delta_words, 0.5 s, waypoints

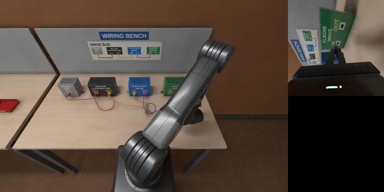R 219 695 614, -29 31 91, 25 94 -24, 12. Base. Head 0 48. Camera 777, 0 74 67, 100 0 0

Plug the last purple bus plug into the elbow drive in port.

R left 12 away 5 ccw 15 tipleft 15 close 12 B500500500
